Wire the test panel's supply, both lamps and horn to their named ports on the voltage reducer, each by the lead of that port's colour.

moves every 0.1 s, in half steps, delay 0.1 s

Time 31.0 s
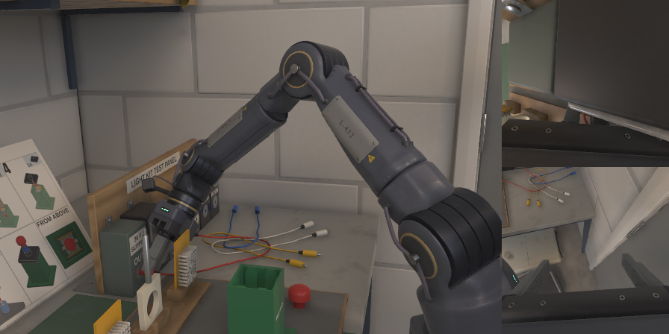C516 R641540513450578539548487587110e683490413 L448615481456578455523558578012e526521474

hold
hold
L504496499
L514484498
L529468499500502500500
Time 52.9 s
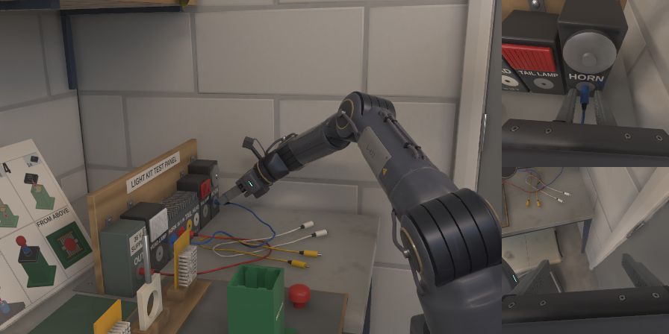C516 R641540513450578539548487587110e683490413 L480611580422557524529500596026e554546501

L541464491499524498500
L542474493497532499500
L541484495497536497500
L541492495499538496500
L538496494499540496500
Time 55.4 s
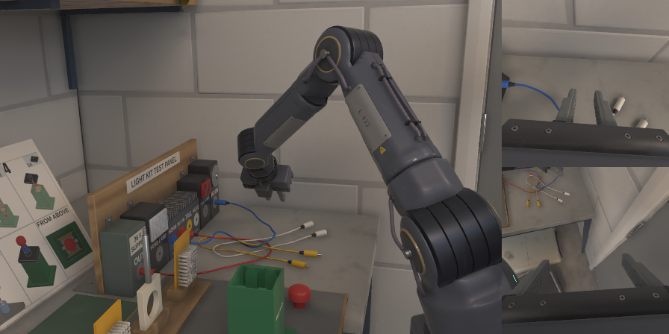C516 R641540513450578539548487587110e683490413 L514605562525570567593500464026e540515477

L515500474496538501500
L514498472496538501500
L514500472497540503500
L514500470497540503500
L512500471497538503500
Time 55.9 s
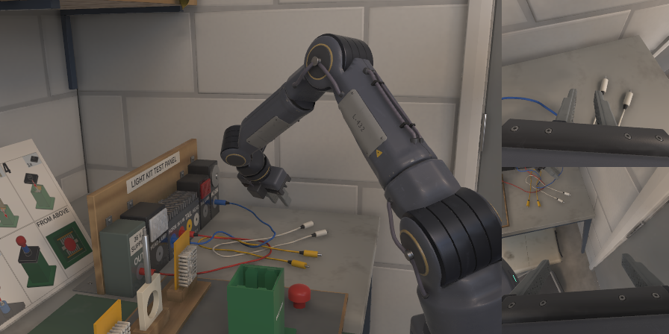C516 R641540513450578539548487587110e683490413 L517606555544573552576500435026e537518478

L509500470497540503500
L509500470497540503500
L509502470497538503500
L509500468499538503500
L507502468499540503500
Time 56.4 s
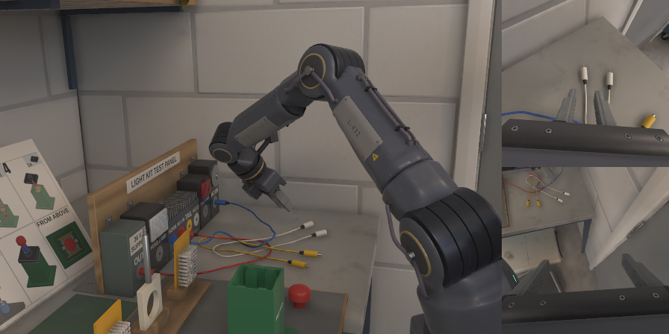C516 R641540513450578539548487587110e683490413 L520606548557576532549500413026e534522481

L504502467499540504500
L506502467499540504500
L506502467499538504500
L504502465499540504500
L501502464499540504500
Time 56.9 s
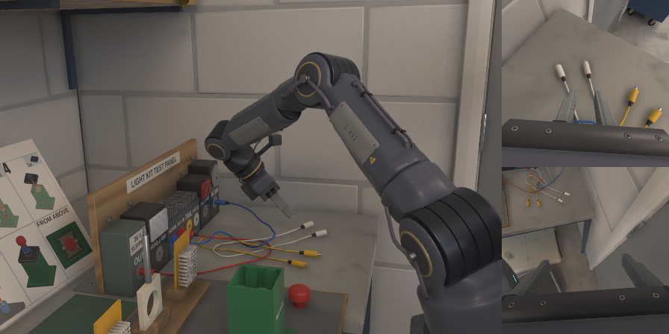C516 R641540513450578539548487587110e683490413 L520608539562578508512501401026e532526483

L501502464499538504500
L500504460499540504500
L500504460499538504500
L499504458499538504500
L499504456501538504500
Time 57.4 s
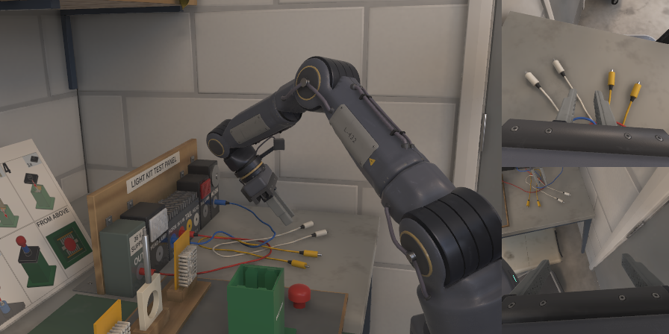C516 R641540513450578539548487587110e683490413 L520609531559580489482500402026e533528484

L498504454501536504500
L497504459501530502500
L498502473501520502500
hold
hold
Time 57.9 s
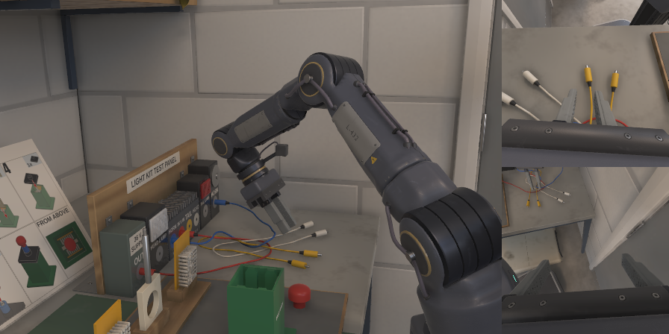C516 R641540513450578539548487587110e683490413 L519610522553581476458500409026e534526484

hold
L515508489499492496500
L529518480497482490500
L538524473496474487500
L538528475496472487500
L535534478496480489500
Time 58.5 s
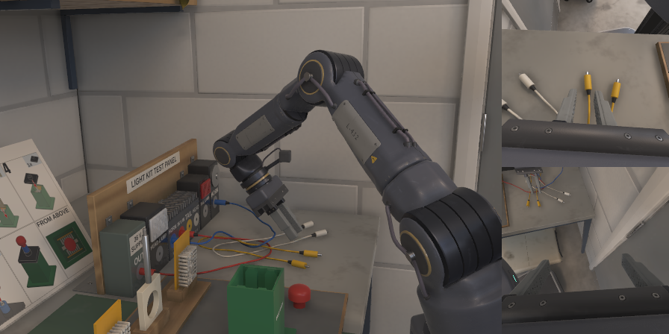C516 R641540513450578539548487587110e683490413 L524613519559578480467501405026e534524483

L529536485498488492500
L520530489
L513522494
L505512496
hold
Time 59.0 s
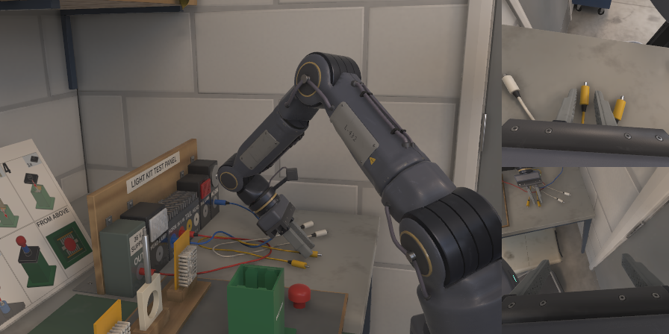C516 R641540513450578539548487587110e683490413 L530622515565574485477500403026e533526483

hold
L502498499500500500474
hold
hold
hold
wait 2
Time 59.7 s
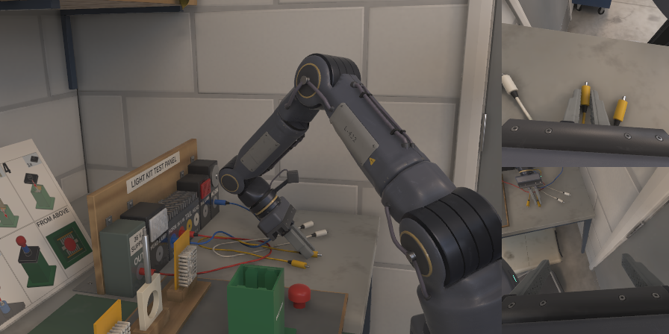C516 R641540513450578539548487587110e683490413 L530622516565574485477500403013e533526483

L501494497
L500476500
L501456502501498502500
L499446511501484502500
L500448521500470500500
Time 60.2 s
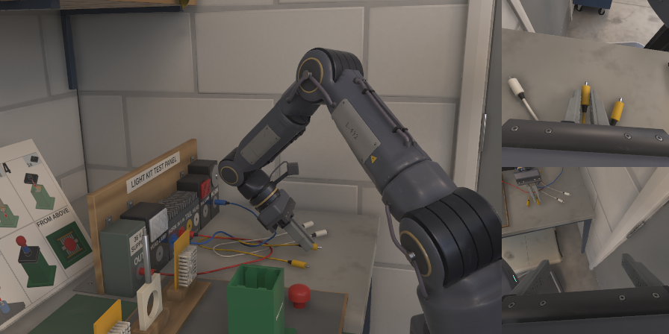C516 R641540513450578539548487587110e683490413 L530617516565575486479500402012e534524482

L498458528499462498500e507478483
L496468535500460500500
L495478535500460500500
L495482535500460500500
L495486535502460499500
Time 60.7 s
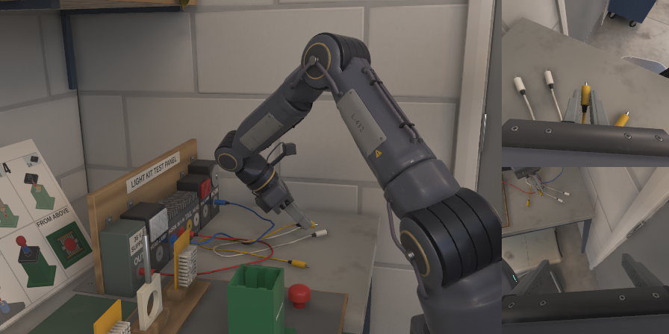C516 R641540513450578539548487587110e683490413 L529608524566574508512500401012e535517477

L495488537502460499500
L493490536500458500500
L491492532501460502500
L489492531501458502500
L490494528500460500500
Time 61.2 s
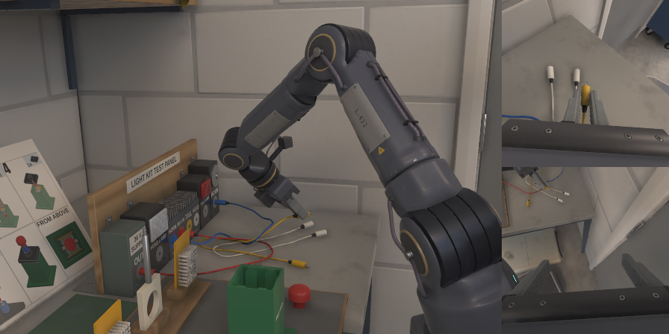C516 R641540513450578539548487587110e683490413 L527606534559574531546500411012e536514474

L488494529500460500500
L488494529500460500500
L486494530500460500500
L485494526502460499500
L483496524503460501500
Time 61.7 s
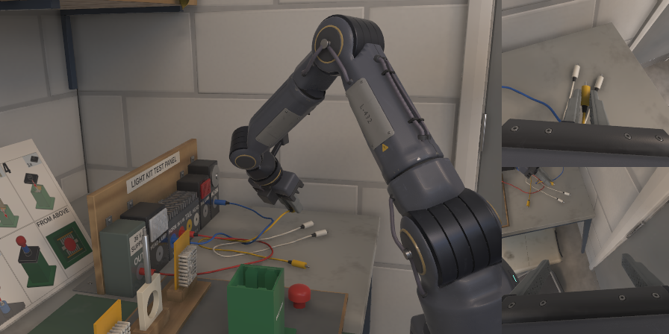C516 R641540513450578539548487587110e683490413 L524605542545574549574499433012e539510471

L485496524501460502500
L483496524500460500500
L482496523500460500500
L480498521500460500500
L480498521501460502500
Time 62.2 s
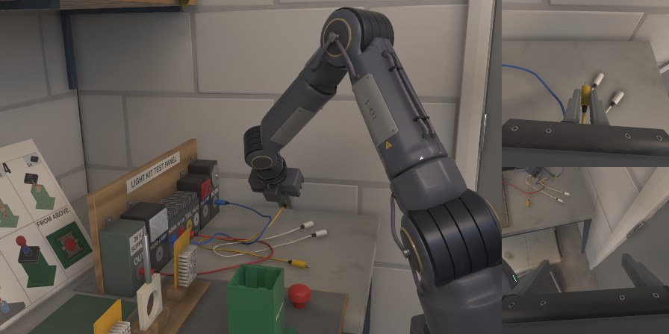C516 R641540513450578539548487587110e683490413 L519605548525574562593500464012e542508469

L481498519501460502500
L478498517500460500500
L478496517500460500500
L478498517500460500500e528502516
L478498516500460500500
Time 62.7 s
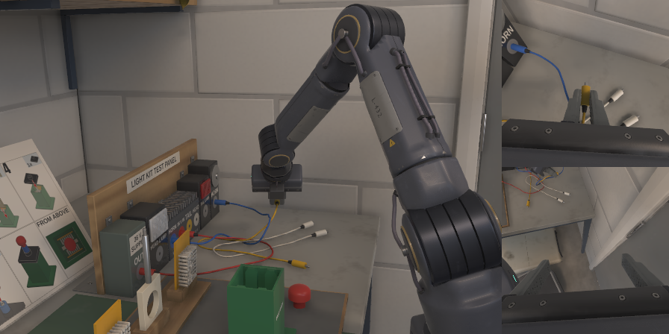C516 R641540513450578539548487587110e683490413 L513605554501574567600500498012e547506470

L476498516500460500500
L473496515501460502500
L475498514501460502500
L473498513500460500500
L472500511500460500500
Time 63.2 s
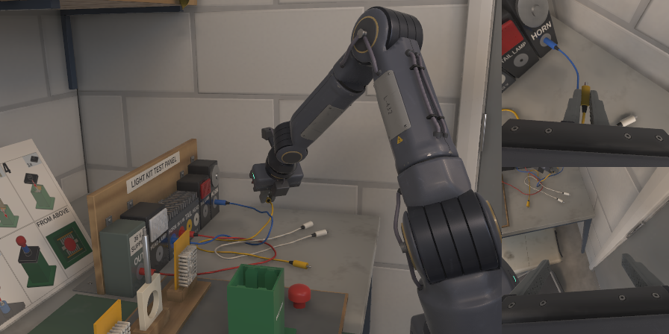C516 R641540513450578539548487587110e683490413 L507605558478574563594500533012e556508475

L471498509500460500500
L471498507501458502500
L469498508501460502500
L468500506502460499500
L466502505502458499500
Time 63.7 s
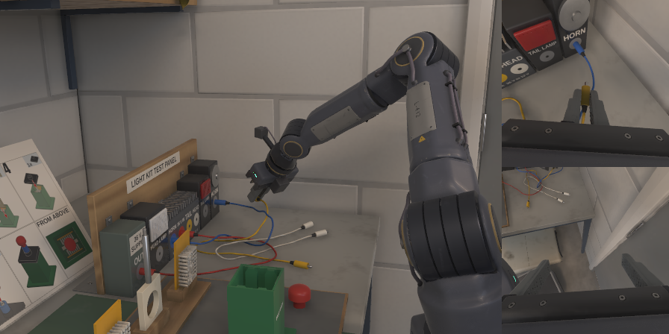C516 R641540513450578539548487587110e683490413 L499605561457574551577500564012e576520488

L465502503500458500500
L464506499500458500500
L461508496500458500500
L460514494503460501500
L458518494503462501500
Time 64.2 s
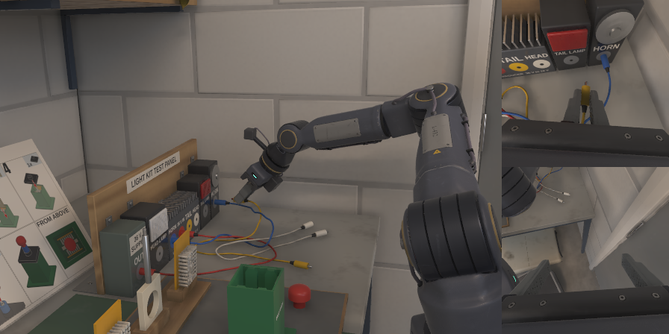C516 R641540513450578539548487587110e683490413 L490606561442574532549500587012e588543499

L456524499502468499500
L454526502500474500500
L463524503500486500500
L474518504
L486508502
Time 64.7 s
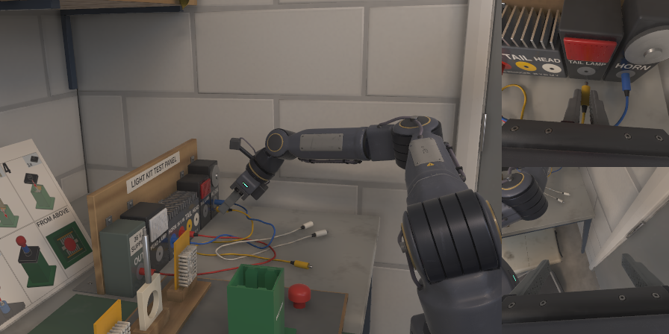C516 R641540513450578539548487587110e683490413 L479613562436574519529500596012e581559505

L496502499
L499498498
hold
hold
L493498498
L485498500
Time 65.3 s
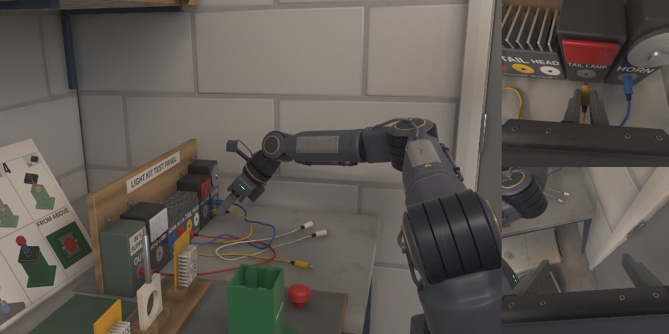C516 R641540513450578539548487587110e683490413 L478614562436574519529500596012e579560505

L484498501
L486498502
L486498502
L486498502
L486498502
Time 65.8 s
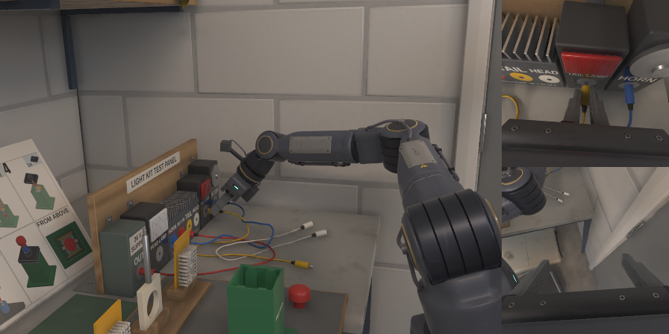C516 R641540513450578539548487587110e683490413 L474614563436574519529500596012e575561506

L482498504
L477498505
L473498507
L475498506
hold
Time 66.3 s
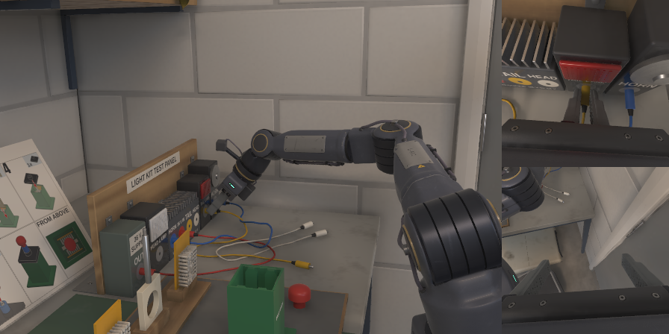C516 R642540513450578539548487587110e683490413 L473614564437576518529501596012e571561506

L488498502
L496496499
L499496498
L501496497
L501496497
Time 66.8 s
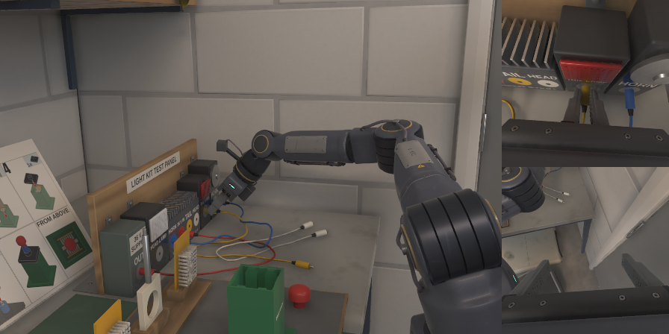C516 R641540513450578539548487587110e683490413 L473614564436575519529500596012e572561506

hold
hold
L501496497500500500514
hold
hold
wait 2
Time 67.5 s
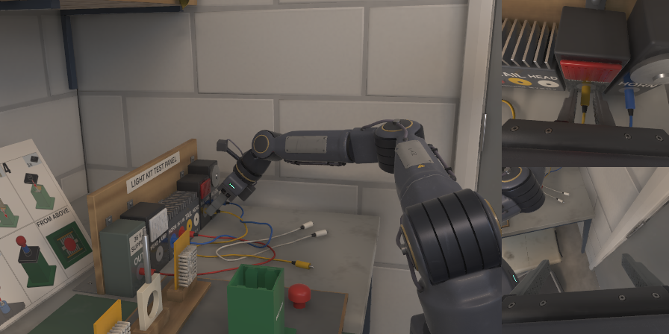C516 R641540513450578539548487587110e683490413 L473614563436575519529500596026e573561506

hold
L507490496
L521476493
L531464492500506500500
L536464495500516500500
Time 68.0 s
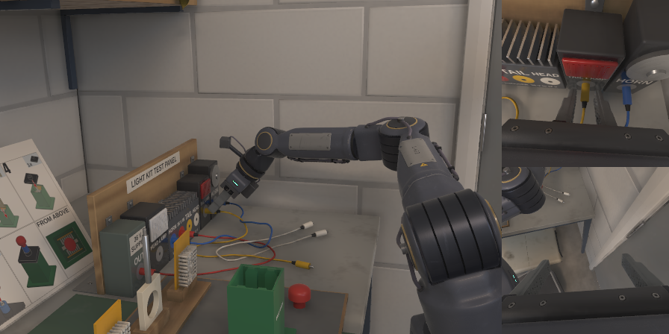C516 R641540513450578539548487587110e683490413 L476610563436574520531500595026e577558505

L535472499499526498500
L533480504499534498500
L532486507499538498500
L530492507500538500500
L528496510499538498500
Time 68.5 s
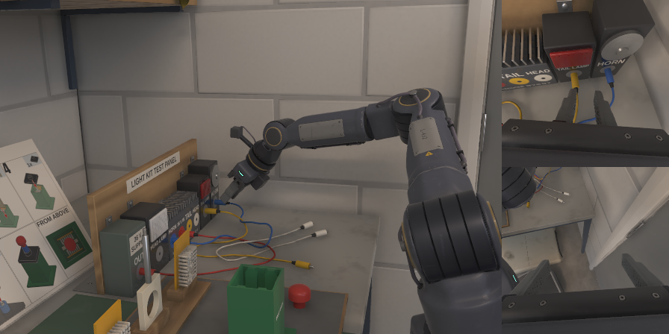C516 R641540513450578539548487587110e683490413 L484606564444575535554500584026e580545501

L526500510499538498500
L526500509497540499500
L526502509497540499500
L526500509499538498500
L526500509499538498500
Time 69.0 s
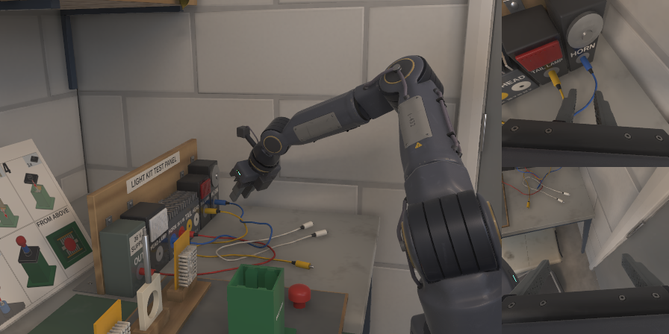C516 R641540513450578539548487587110e683490413 L491606567462576552581500559026e570528494

L526500509497538499500
L524498509497540499500
L524498509498540501500
L525498507500538500500
L527498504499538498500
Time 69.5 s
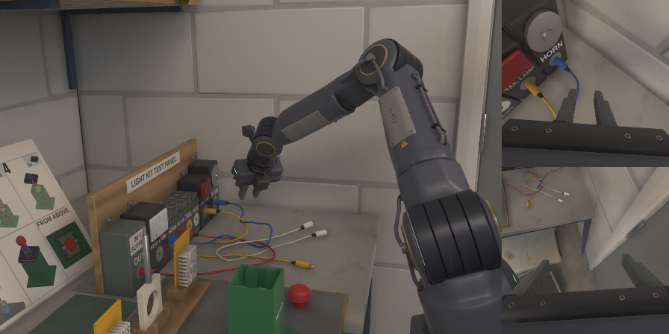C516 R641540513450578539548487587110e683490413 L497606569480577560595501532026e561522490

L525496500499540498500
L527498498498540501500
L526498496498538501500
L525498494498538501500
L524498490497538499500
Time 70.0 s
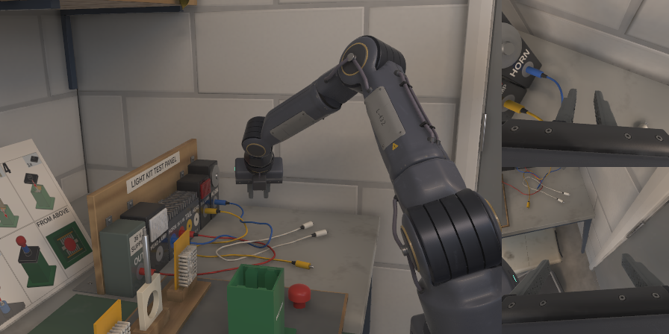C516 R641540513450578539548487587110e683490413 L503606570501578562600500498026e553520487

L526498490497538499500
L525500488498538501500
L525500488498540501500
L523500486498538501500
L522500484498538501500
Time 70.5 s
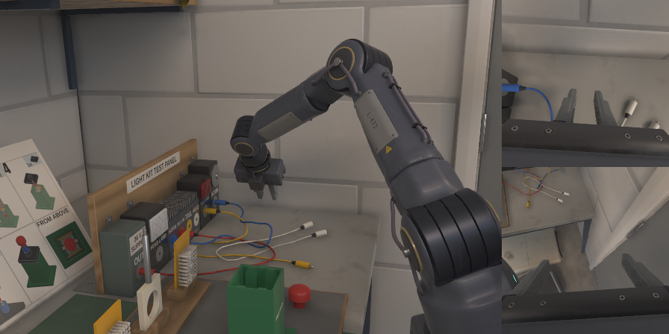C516 R641540513450578539548487587110e683490413 L509606567522579557593500464026e547521486

L524502482498538501500
L524502482500538500500
L524504482498538501500
L523502480498540501500
L522504478498540501500
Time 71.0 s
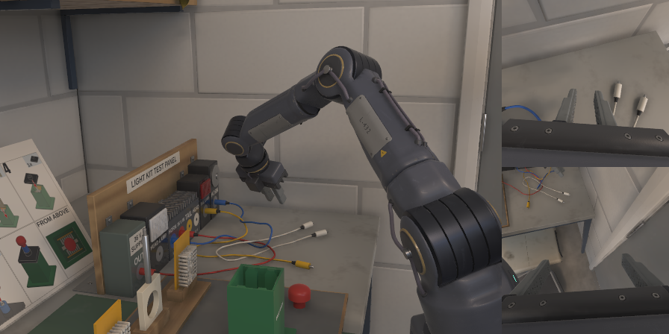C516 R641540513450578539548487587110e683490413 L515607563538581545576500435026e542524487

L522506476500538500500
L523506474498538501500
L523506474499536503500
L522508472501532502500
L517506476500524500500
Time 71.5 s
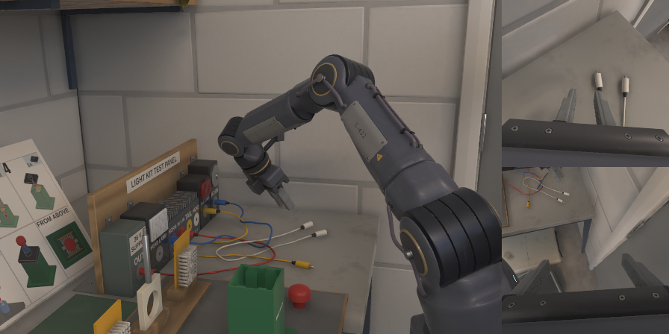C516 R641540513450578539548487587110e683490413 L520609557550581529550500414026e540528488

L510502486500514500500
hold
hold
hold
L512506498503490495500
L523514499506482492500
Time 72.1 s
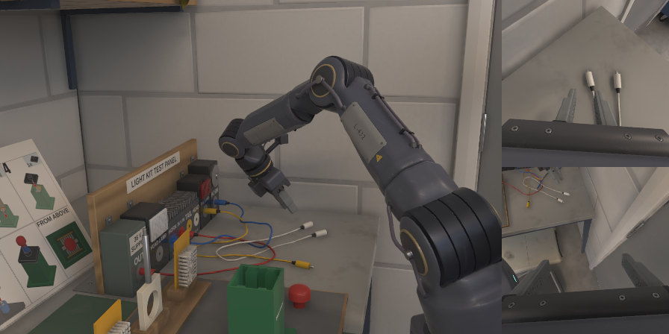C516 R641540513450578539548487587110e683490413 L522610555553581525543500409026e540528489

L529516499509476489500
L528516502510474486500
L527518504510472484500
L525522505508474487500
L521526506506482492500
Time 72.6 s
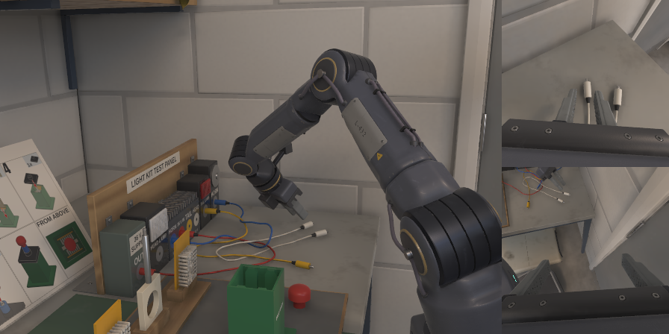C516 R641540513450578539548487587110e683490413 L528615556554573541560500420026e540525486

L518528505503492495500
L514526506501498497500
L509518503
L504510501
hold
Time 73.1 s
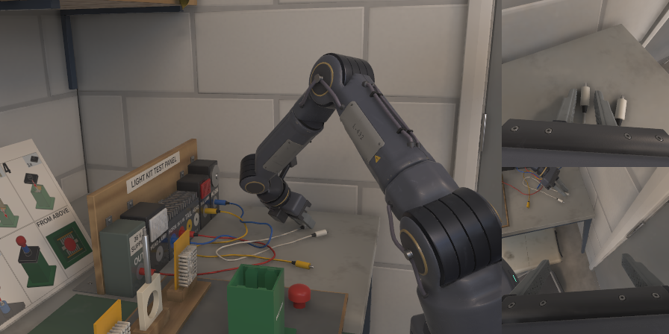C516 R641540513450578539548487587110e683490413 L533621557554570548566500425026e540527487

hold
L500496500500500500474
hold
L501498497
hold
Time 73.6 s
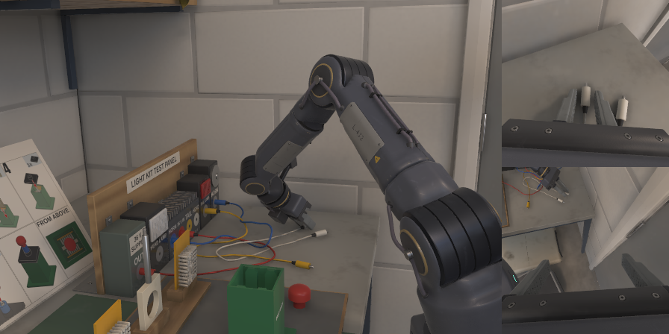C516 R641540513450578539548487587110e683490413 L533622558554570547566500425026e540527488

hold
hold
L502494499
L500476500
L497456499500496500500
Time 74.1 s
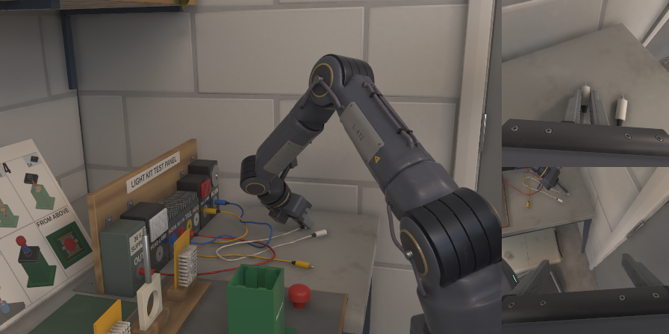C516 R641540513450578539548487587110e683490413 L533621557554570547566500425012e540527487

L492446501500486500500
L487444504500472500500
L480454509500464500500
L471462509502462499500
L466472511501462502500
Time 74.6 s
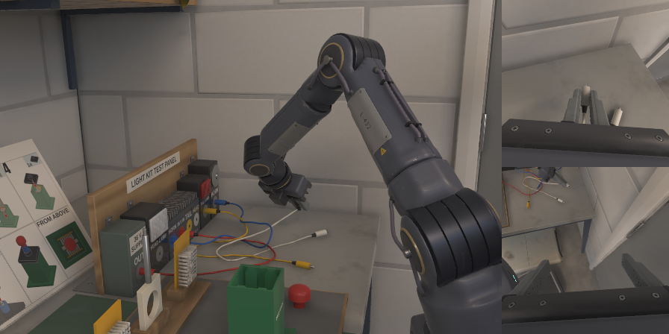C516 R641540513450578539548487587110e683490413 L529609559543570557580499440012e543518481

L465480509501462502500
L465484509500460500500
L464488505500460500500e517488493
L464488505500460500500e519488494
L465492503500462500500e517490495
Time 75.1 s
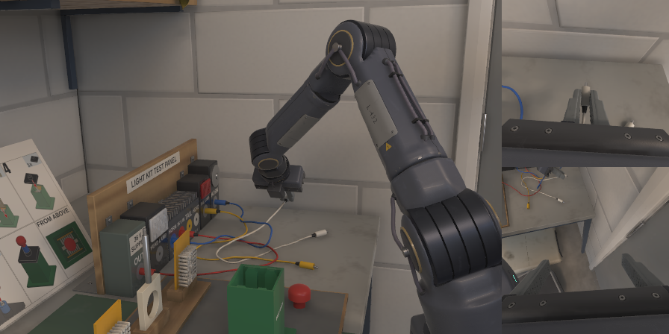C516 R641540513450578539548487587110e683490413 L520605562521570569596500471012e546513477

L465494501501462502500
L463496497501462502500
L465496496500462500500
L465498495500462500500
L467498494500460500500
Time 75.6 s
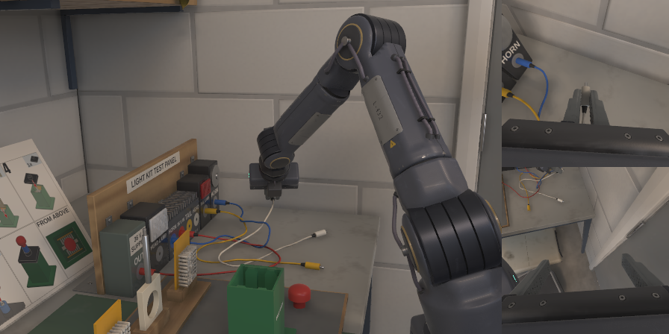C516 R641540513450578539548487587110e683490413 L510604562495570572600500507012e550510476

L466498492500460500500
L466498492500460500500
L465498490501462502500
L469498487501462502500
L470500484500462500500
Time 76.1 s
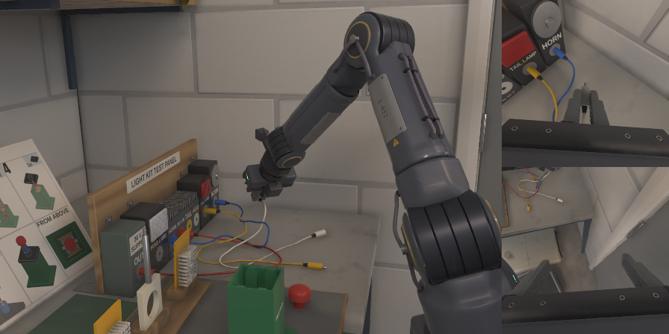C516 R641540513450578539548487587110e683490413 L501604560473569567593500538012e553510476

L470500484500464500500e463496484
L470498484500466500500e447496479
L469496481500464500500e467500489
L472500479500464500500e496506506
L472502478500462500500
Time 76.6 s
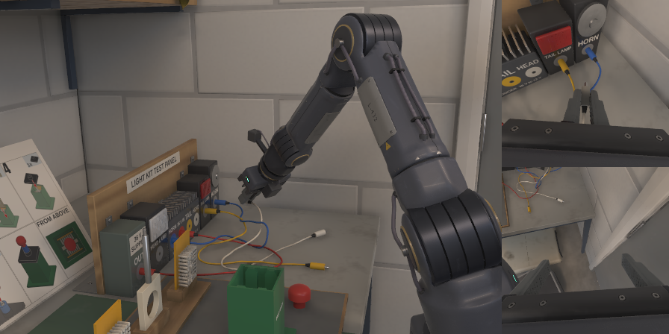C516 R641540513450578539548487587110e683490413 L493605556453570554576500566012e547509474

L471504476500462500500
L470506472500462500500
L469506470501462502500
L467510471501462502500
L464514474500462500500
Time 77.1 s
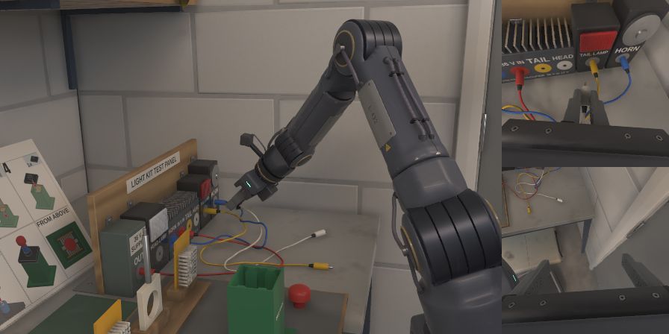C516 R641540513450578539548487587110e683490413 L485606550438569536550500587012e548512477

L458522480500466500500
L455528489500474500500
L459528496500484500500
L469520502
L484510503
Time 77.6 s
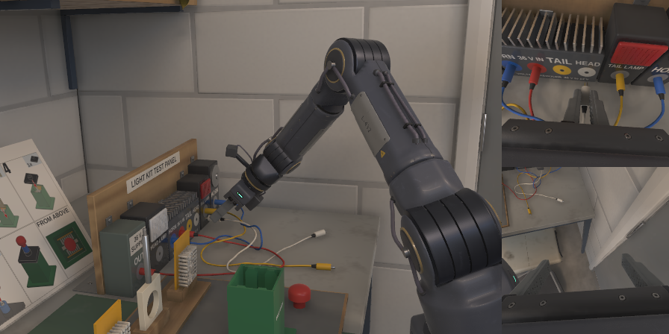C516 R641540513450578539548487587110e683490413 L475613547431570520528500596012e545519484

hold
hold
hold
L494498500
L486498502
L482498504
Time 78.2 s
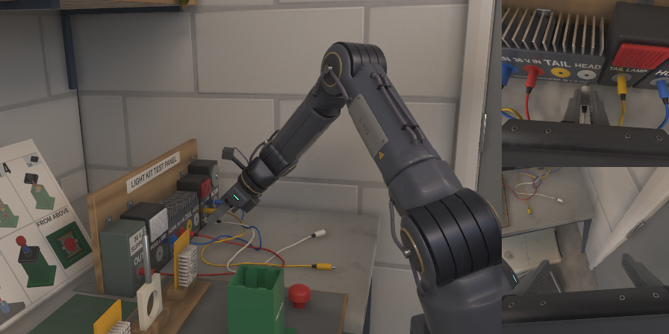C516 R641540513450578539548487587110e683490413 L473614548431570521528500596012e543522485

L485496505
L486498502
L488498502
L486498502
L482498504
